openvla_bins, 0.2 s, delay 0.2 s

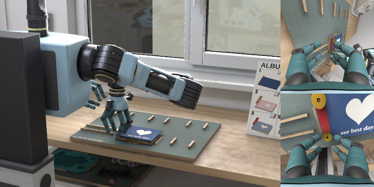R -89 135 1745, -3 97 24, 81 17 -56, 31, tips 18 -24 131, 19 24 131, -19 24 131, -19 -23 131. L -171 30 1887, 73 67 -9, 55 -66 -51, 31, tips 19 23 131, 19 -24 131, -19 -24 131, -19 24 131. Base. Camera 1513, -1 -95 -30

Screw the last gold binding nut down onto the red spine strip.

134 127 129 127 46 102 70 128 128 128 128 128 128 128 128 128 128 128 128 128 128 128 128 128 128 71 128 128 128 128 128 128 128 128 128 128 128 128 128 128 128
